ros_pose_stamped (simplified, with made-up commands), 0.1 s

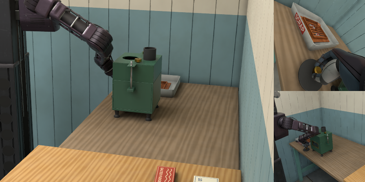R 411 66 35, 0 0 -100, 94 34 0, 16, tips 13 23 104, 20 51 105, 5 52 105, -8 35 48, -18 35 43. Base. Camera 513 -1968 683, -1 95 -30, 100 2 3
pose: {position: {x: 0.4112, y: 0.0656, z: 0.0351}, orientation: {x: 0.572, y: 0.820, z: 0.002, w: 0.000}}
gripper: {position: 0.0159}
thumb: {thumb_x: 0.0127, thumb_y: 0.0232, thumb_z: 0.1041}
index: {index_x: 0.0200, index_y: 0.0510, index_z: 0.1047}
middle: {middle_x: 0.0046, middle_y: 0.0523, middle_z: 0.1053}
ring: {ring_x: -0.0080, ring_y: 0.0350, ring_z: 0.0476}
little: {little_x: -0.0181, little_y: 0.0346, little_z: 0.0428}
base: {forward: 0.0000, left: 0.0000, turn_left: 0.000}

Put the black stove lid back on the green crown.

pose: {position: {x: 0.4118, y: 0.0650, z: 0.0413}, orientation: {x: 0.573, y: 0.820, z: 0.002, w: 0.000}}
gripper: {position: 0.0009}
thumb: {thumb_x: 0.0147, thumb_y: 0.0437, thumb_z: 0.0971}
index: {index_x: 0.0186, index_y: 0.0422, index_z: 0.1017}
middle: {middle_x: 0.0045, middle_y: 0.0404, middle_z: 0.1003}
ring: {ring_x: -0.0085, ring_y: 0.0355, ring_z: 0.0472}
little: {little_x: -0.0179, little_y: 0.0350, little_z: 0.0428}
base: {forward: 0.0001, left: 0.0000, turn_left: 0.000}
